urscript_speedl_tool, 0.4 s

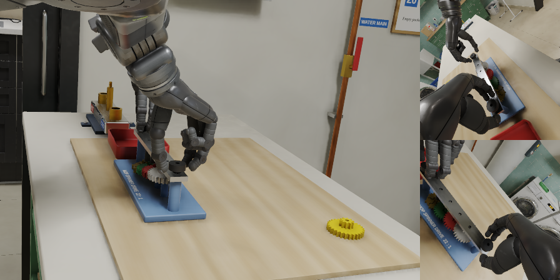R -24 255 746, 0 100 -1, 76 1 65, 35, tips 15 22 124, 23 72 125, 6 72 125, -10 40 66, -21 39 59. L -102 254 960, -1 100 0, -30 -1 95, 35, tips 15 -21 124, 23 -72 125, 6 -72 125, -10 -40 66, -21 -39 60. Base. Camera 355, 3 28 96, 99 -10 0

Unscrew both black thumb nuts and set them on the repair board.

speedl(in_tool([0.002, 0.002, 0.001, 0.02, 0.01, 2.01]), a=5) # right
rq_move(161) # right
set_thumb([0.000, 0.000, 0.000]) # right
set_index([0.000, 0.000, 0.000]) # right
set_middle([0.000, 0.000, 0.000]) # right
set_ring([0.000, 0.000, 0.000]) # right
set_little([0.000, 0.000, 0.000]) # right
speedl(in_tool([-0.001, 0.001, 0.000, -0.01, -0.01, 2.02]), a=5) # left
rq_move(160) # left
set_thumb([0.000, 0.000, 0.000]) # left
set_index([0.000, 0.000, 0.000]) # left
set_middle([0.000, 0.000, 0.000]) # left
set_ring([0.000, 0.000, 0.000]) # left
set_little([0.000, 0.000, 0.000]) # left
set_base([0.000, 0.000, 0.000])
